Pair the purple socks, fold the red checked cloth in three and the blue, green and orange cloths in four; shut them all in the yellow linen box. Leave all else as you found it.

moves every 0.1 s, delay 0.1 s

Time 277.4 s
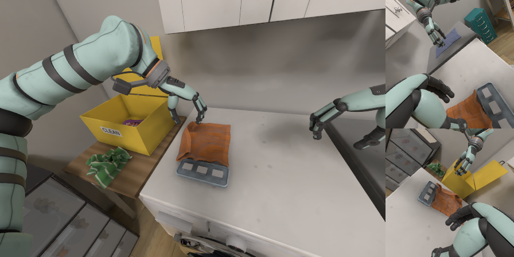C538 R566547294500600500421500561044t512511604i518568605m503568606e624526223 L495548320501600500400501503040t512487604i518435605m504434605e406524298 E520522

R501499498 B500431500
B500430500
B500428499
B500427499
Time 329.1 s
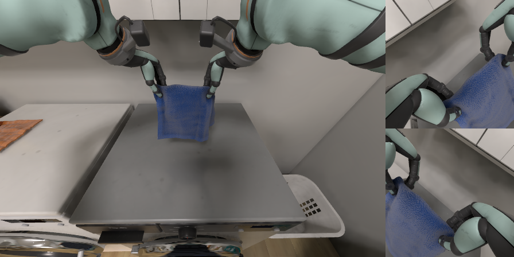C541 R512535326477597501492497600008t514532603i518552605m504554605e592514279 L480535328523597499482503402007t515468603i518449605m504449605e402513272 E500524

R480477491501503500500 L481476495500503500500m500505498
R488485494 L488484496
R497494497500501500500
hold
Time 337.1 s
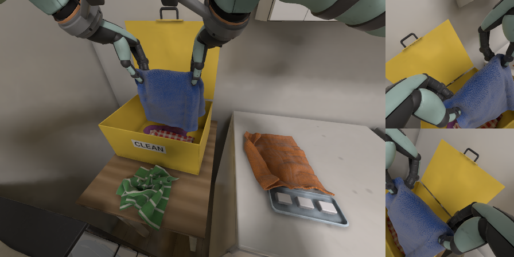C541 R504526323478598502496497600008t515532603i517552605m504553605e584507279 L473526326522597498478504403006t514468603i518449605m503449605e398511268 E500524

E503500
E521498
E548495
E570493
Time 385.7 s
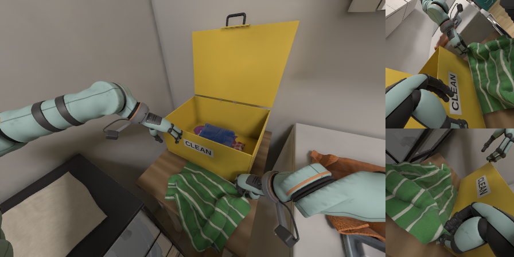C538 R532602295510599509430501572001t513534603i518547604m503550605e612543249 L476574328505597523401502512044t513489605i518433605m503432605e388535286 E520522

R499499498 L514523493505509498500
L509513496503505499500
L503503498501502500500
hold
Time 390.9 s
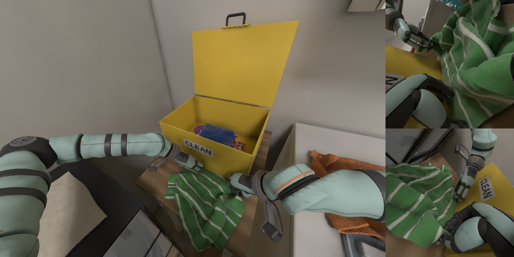C538 R528604297510599509430500572001t513534603i518547604m503550605e609545253 L491614330519593533408504539044t512489605i518433606m503432605e400549300 E520522

Lt502486498i500510498m500505499
Lt502486498
Lt502488498i500509499m500505499
Lt501495500i500505500
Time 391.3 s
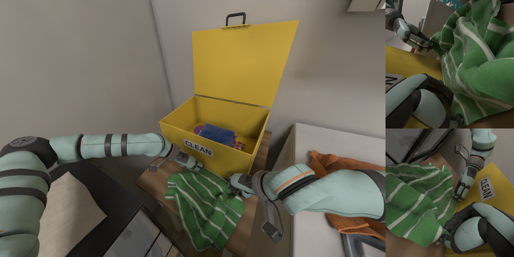C538 R528604297510599509430500572001t513534603i518547604m503550605e609545253 L491615330519593533408505539027t512477603i517439604m503437604e400550300 E520522

Lt501499500m500502500
L499502500t500505501i500501500m500500501
Lt500509501i500497500m500498501
Lt500510502i501496501m500498501
Lt500510501
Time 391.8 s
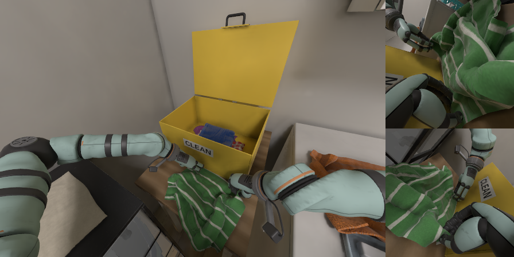C538 R528604297510599509430500572001t513534603i518547604m503550605e609545253 L491615330519593533408505539024t513476603i517440604m504439605e400550300 E520522

Lt500510501i501496501m500499500
Lt501508501i501497501m500501500
Lm500501500
Lt502498501i500500501
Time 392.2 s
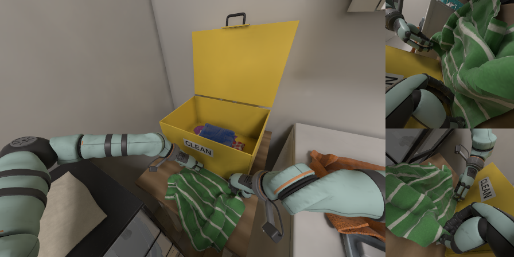C538 R528604297510599509430500572001t513534603i518547604m503550605e609545253 L491615330519593533408505539033t511484604i517439605m503437605e400550300 E520522

Lt502490499i500504499m500502499
Lt502483497i500508498m500504499
Lt503482496i500511498m500506499
Li500510498m500505499
Lm500504499
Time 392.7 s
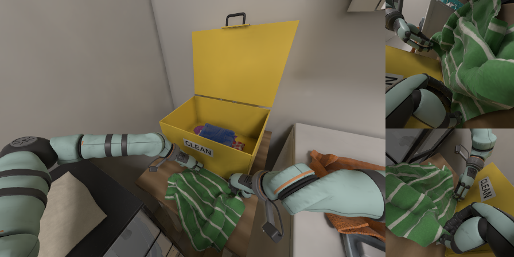C538 R528604297510599509430500572001t513534603i518547604m503550605e609545253 L492615330519593533408505539017t513472602i517443604m504442604e400550300 E520522

Lt500497500i500506499m500503500
Lt500501501i500503500
Lt499503502i500501501
L499502500t499505502
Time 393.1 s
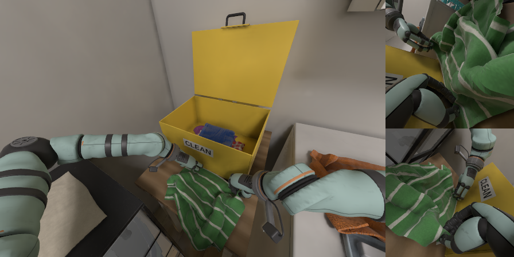C538 R528604297510599509430500572001t513534603i518547604m503550605e609545253 L492615330519593533408505539006t514466601i517448604m504446604e400550300 E520522

Lm500500501
Lt500504501i501500501
Lt500503501
Lt500504501i501498501m500499500
Lt500504501i501497501
hold
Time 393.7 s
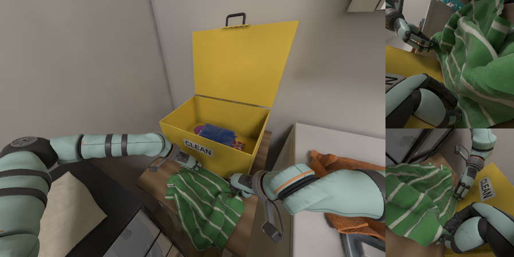C538 R528604297510599509430500572001t513534603i518547604m503550605e609545253 L492615330519593533408505539013t513473604i517449604m504446605e400550300 E520522

Lt500499500i500499500m500501500
Lt501494499i500503500m500503500
Lt501488497i500506499m500504499
Lt502487496i500508498m500504499
L499502500t501489496i500509497m500504498
Lt500495498i500507498m500503499
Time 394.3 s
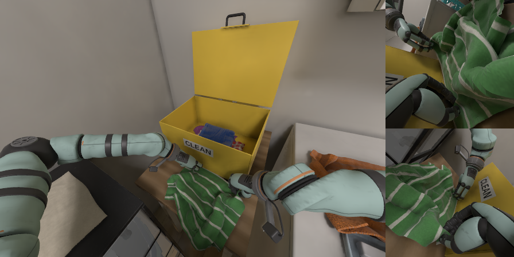C538 R528604297510599509430500572001t513534603i518547604m503550605e609545253 L492615330519593533408505539002t514464602i517450604m504449604e400550300 E520522

L498502500t500495498i500507498
Lm500502500
Lt501494498i500508498
L499503500
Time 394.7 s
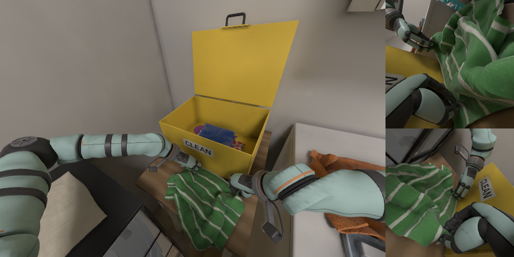C538 R528604297510599509430500572001t513534603i518547604m503550605e609545253 L492615330519593533408505539000t514463601i517451604m504452604e400550300 E520522

Lt500493497m500502499
L498503500i500508497
hold
hold
L498502500
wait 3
L499498499
L498498499
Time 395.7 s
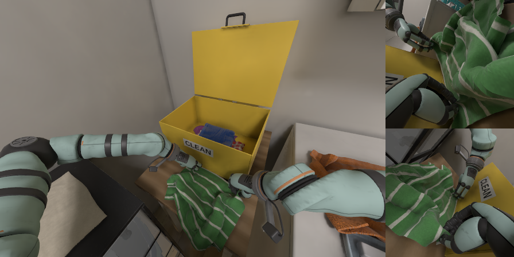C538 R528604297510599509430500572001t513534603i518547604m503550605e609545253 L491615330519593533408505539000t514462601i517451604m503453603e400550300 E520522

L498497498
L499494497t500497500i500505499m500500501
L500493497t499501501i500503500m500498502
L500494497
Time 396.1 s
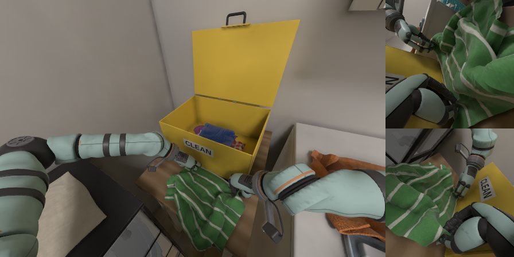C539 R528604297510599509430501572001t513534603i518547604m503550605e609545253 L491613329519593533408505539000t514463602i518452604m503453603e399549299 E520522

L499494497t500499500i500504499m500500501
L499493496m500501500
L499492496
L498492496i499504499
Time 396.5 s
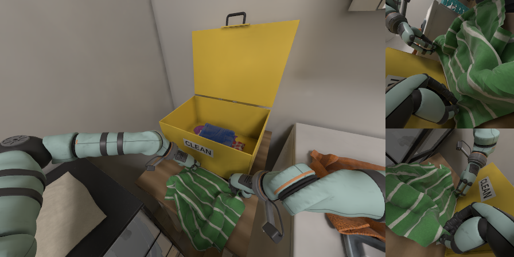C538 R528604297510599509430500572001t513534603i518547604m503550605e609545253 L490611328519593533408505539000t513464603i518453605m503452605e398547298 E520522

L498492496m500501500
L499492496
L500495497t500497499
Lm500501499
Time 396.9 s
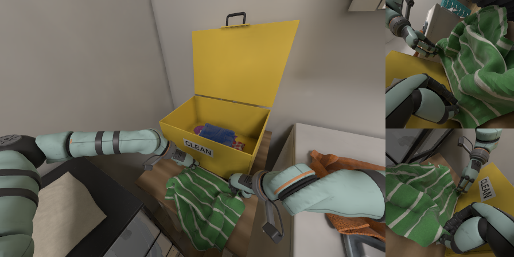C538 R528604297510599509430500572001t513534603i518547604m503550605e609545253 L490608327518593533408504539000t513464603i517453605m503453605e397546297 E520522

hold
hold
hold
R500495498502500499500 L500493497499500501500
R501492498504500499500 L499487496497501502500
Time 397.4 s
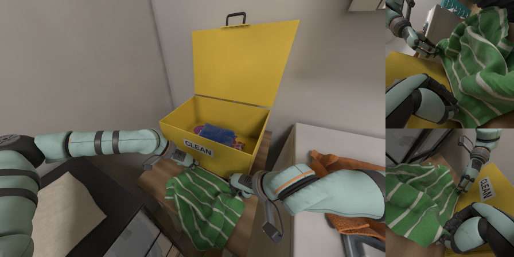C538 R528604297510599509430500572001t513534603i518547604m503550605e609545253 L489608327518593532408504539000t513464603i517453605m503454604e397546297 E520522

R501491498504499499500 L499486496496501502500
R500491498504499498500 L500486497496502501500
R500491499504500498500 L499486497497502501500
R500492499504499498500 L499486497496501502500
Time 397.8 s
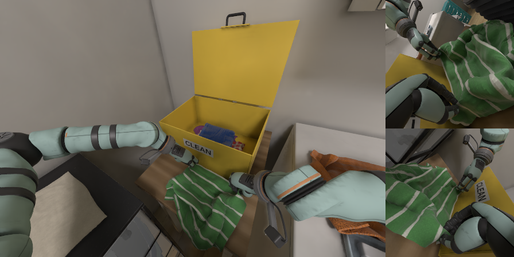C538 R528600297513598516430498571001t513534603i518547604m503550605e609543252 L489602326517595527409505541000t513464603i517453605m503454604e397543297 E520522

R500492498504499498500 L499486496496501502500
R501490498504500499500 L500485496497501502500
R501485498503499500500 L499483495498500501500
R501480497501498500500 L499480495499499501500
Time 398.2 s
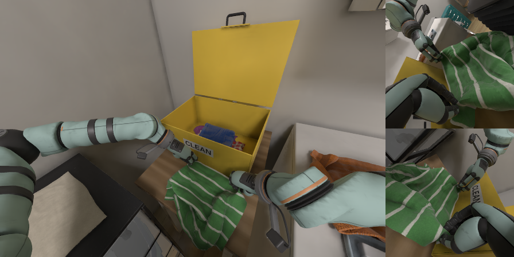C538 R528597296514597521429495570001t513534603i518547604m503550605e609542252 L488596324515597522409504542000t513464603i517453605m503454604e397541296 E520522

R501478497499498500500 L499478494499498501500
R500478497499498500500 L499478494499498500500
R501478498499497500500 L499478494499498500500
R501478498 L499478495499498500500
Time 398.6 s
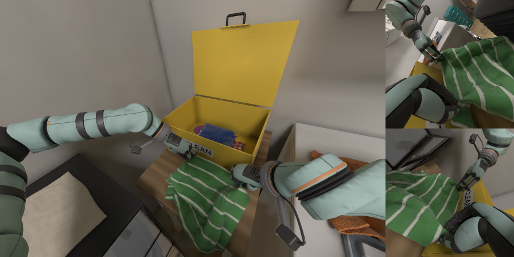C538 R528587296514597521427496568001t513534603i518547604m503550605e610535250 L488588322513597521408504539000t513464603i517453605m503454604e396537295 E520522

R501478497499498501500 L499478494499498501500e500490496
R501478497499498501500 L499478494500497501500e500488496
R501478497500498500500 L499478494
R501479498500497500500 L499479495499498500500
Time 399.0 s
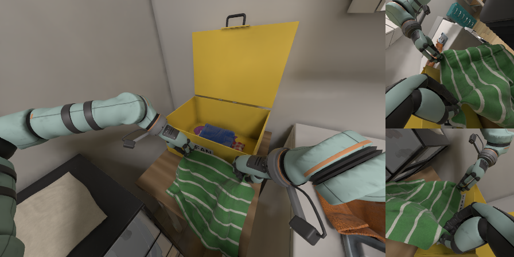C538 R529578295512597520424496565001t513534603i518547604m503550605e611529247 L487579320512597521407504536000t513464603i517453605m503454604e395532293 E520522

R501478498 L499477495499497500500
R501478498499498501500 L499477494
R502477498499498501500 L500477494499498501500
R502475498500498500500 L501475495499498500500
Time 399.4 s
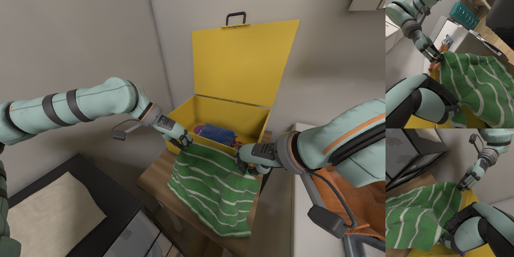C538 R529569295511597520422496562001t513534603i518547604m503550605e611524244 L486569318511597520406504533000t513464603i517453605m503454604e394529290 E520522

R503475498500498500500 L502474495500498500500
R503475499499498500500 L501474495500497500500
R502474499500497500500 L501474495
R502474498500497500500 L501475496500498500500
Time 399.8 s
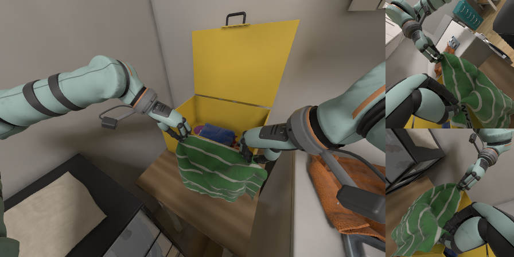C538 R530558294510598520420496560001t513534603i518547604m503550605e611520241 L487558316510598520404504529000t513464603i517453605m503454604e394526290 E520522

R503474499500498500500 L501475495499498501500
R503475499500498500500 L501474495499497500500
R503475498500498500500 L501474495500497500500
R502475498499498500500 L501475495500498500500
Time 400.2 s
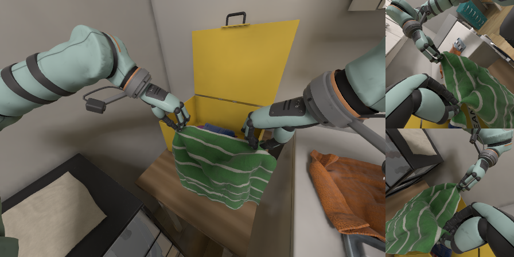C538 R531547294509598520418496557001t513534603i518547604m503550605e611516239 L487547315509598519403504525000t513464603i517453605m503454604e395523289 E520522

R502474499499498500500 L502474495500498500500
R503474499500498500500 L502474495500498500500e507491502
R504475499500498500500 L502474496500498500500e508490502
R504474499500498500500 L503474497e508490502
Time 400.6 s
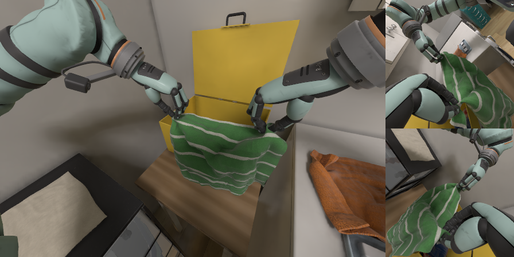C538 R532537294508598519416497554001t513534603i518547604m503550605e610512238 L488536313508598519403504522000t513464603i517453605m503454604e398520290 E520522

R504474500 L504475498500498500500
R505474501501499500500 L504474498
R505475501500498500500 L504474498500498500500
R505474500500498500500 L504474497
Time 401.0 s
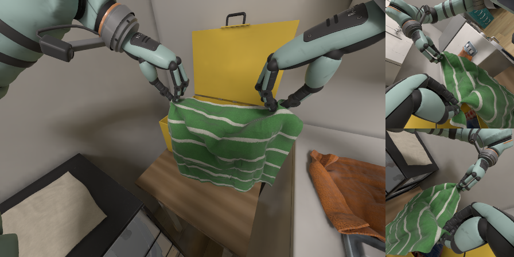C538 R534526295508598520415496552001t513534603i518547604m503550605e608509237 L489525313508598519402504520000t513464603i517453605m503454604e401515291 E520522

R505474500 L504474497500499500500
R505474500501499500500e494491499 L503474497500498500500
R504474500500498500500e493491500 L504474497501498500500
R504476499500498500500e493493501 L504476497501498500500
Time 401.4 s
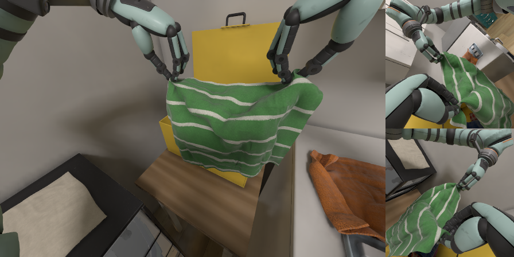C538 R536515296507598520413496550001t513534603i518547604m503550605e606506237 L491515312507598519402504517000t513464603i517453605m503454604e406511291 E520522

R503485499 L502485498
L501494499
hold
hold
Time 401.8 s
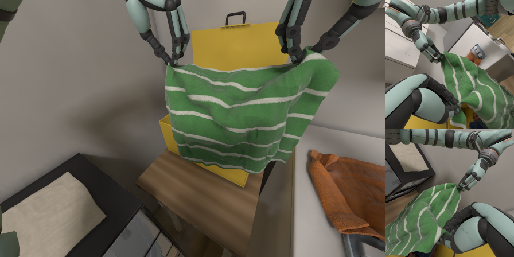C539 R537509296507598520413496548001t513534603i518547604m503550605e603503236 L491509312507598520401503516000t513464603i517453605m503454604e409508291 E520522

hold
hold
hold
hold
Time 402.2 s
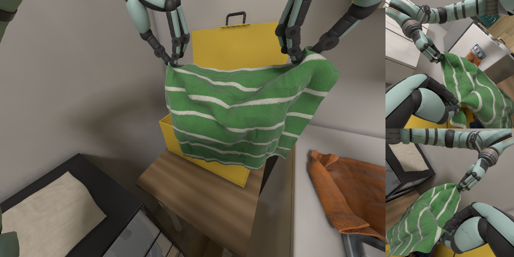C538 R537510296507598520413496548001t513534603i518547604m503550605e604503236 L491509312507598520401503516000t513464603i517453605m503454604e409508291 E520522

hold
L499499498
R500498499
hold
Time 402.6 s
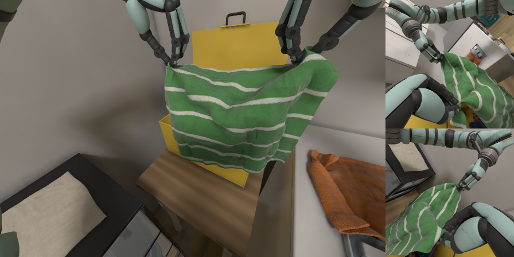C539 R537510296507598520413496549001t513534603i518547604m503550605e604503236 L491510312507598520401503516000t513464603i517453605m503454604e409508291 E520522

hold
hold
hold
hold
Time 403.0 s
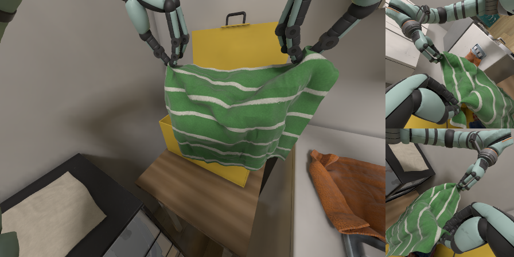C538 R537509296507598520413496549001t513534603i518547604m503550605e603503236 L491510312507598520401503516000t513464603i517453605m503454604e409508291 E520522

hold
hold
hold
hold
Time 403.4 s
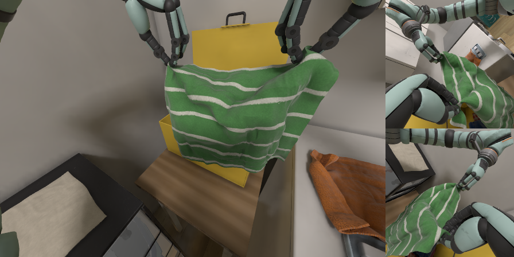C538 R537509296507598520413496549001t513534603i518547604m503550605e603503236 L491510312507598520401503516000t513464603i517453605m503454604e409508291 E520522

hold
hold
hold
hold
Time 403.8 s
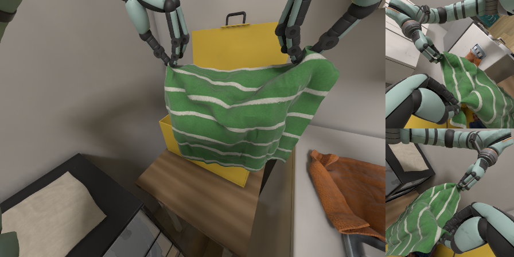C538 R537509296507598520413496549001t513534603i518547604m503550605e603503236 L491510312507598520401503516000t513464603i517453605m503454604e409508291 E520522

hold
hold
hold
hold
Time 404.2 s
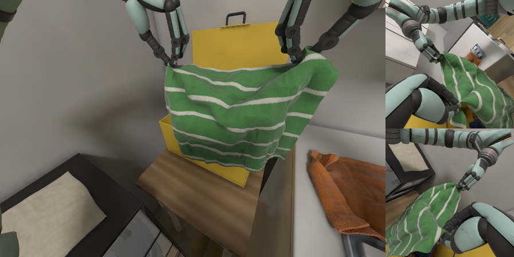C538 R537509296507598520413496549001t513534603i518547604m503550605e603503236 L491510312507598520401503516000t513464603i517453605m503454604e409508291 E520522

hold
hold
hold
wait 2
B497493495
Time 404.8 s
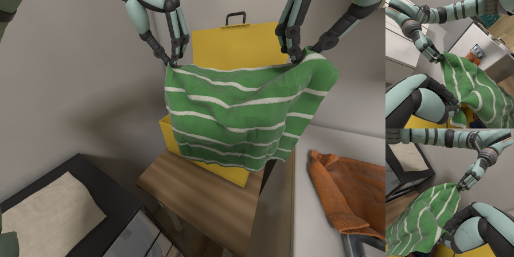C538 R537509296507598520413496549001t513534603i518547604m503550605e603503236 L491510312507598520401503516000t513464603i517453605m503454604e409508291 E520522

B490481484
B483469475
L509495491 B480464471
B481466473
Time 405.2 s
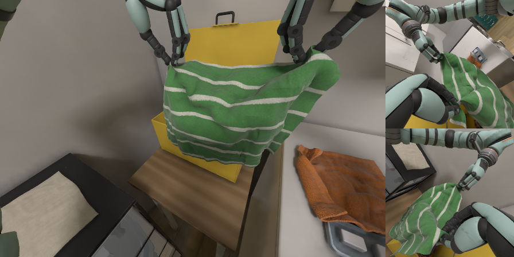C539 R538509295507598519413497549001t513534603i518547604m503550605e606503234 L492510311507598519401504516000t513464603i517453605m503454604e411507289 E520522

B487476481
B495489491
B497489493
B494475486
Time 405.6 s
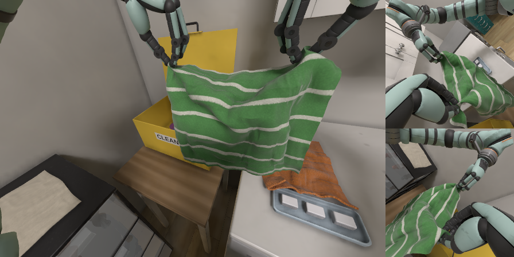C538 R537509296506598521413495549001t513534603i518547604m503550605e601503240 L491509312506598521401503516000t513464603i517453605m503454604e406509294 E520522

B490461479
B488453475
B488453474
B490461479
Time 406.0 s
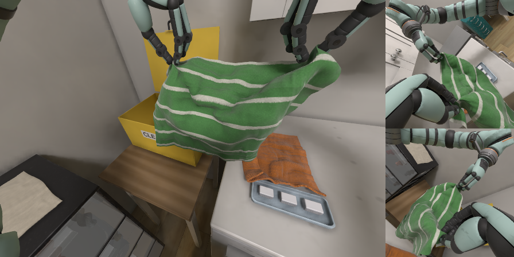C539 R538509295507598520413496549001t513534603i518547604m503550605e605503234 L493509311507598520401503516000t513464603i517453605m503454604e411507290 E520522

B494476487
B498491495
B500496499
B500493500
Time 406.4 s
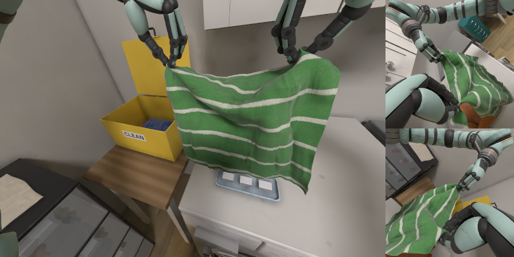C538 R536510296506598520413496548001t513534603i518547604m503550605e601503238 L490509312506598520401503516000t513464603i517453605m503454604e406509292 E520522

B500486500
B499479500
B499474501
B500469501
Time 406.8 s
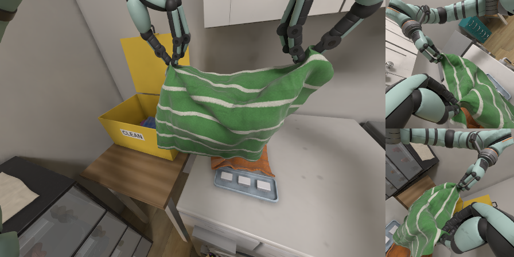C539 R538509295507598520413496549001t513534603i518547604m503550605e605503236 L492509311507598520401504516000t513464603i517453605m503454604e410508291 E520522

B500464500
B500460500
B499455500
B499450500
